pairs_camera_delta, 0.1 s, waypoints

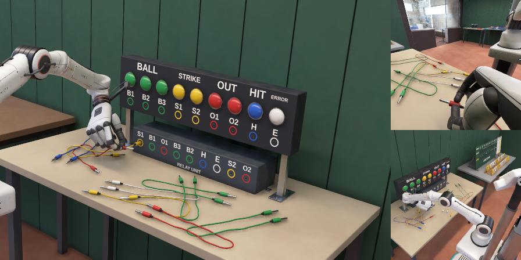R -269 74 1944, 47 88 9, -24 23 -94, 0, tips 24 52 154, 26 79 156, 9 64 88, -14 61 79, -32 59 72. Base. Camera 755, 7 -95 -30

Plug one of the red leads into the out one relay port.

position x=+54 y=-8 z=+8 rotation rx=+0.1 ry=-25.7 rz=-5.8 thumb thumb_x=+3 thumb_y=+18 thumb_z=-9 index index_x=+4 index_y=-18 index_z=-10 middle middle_x=+0 middle_y=-1 middle_z=+0 ring ring_x=+0 ring_y=-1 ring_z=+0 little little_x=+1 little_y=+0 little_z=+0 | base forward=+0 left=+0 turn_left=+0.0
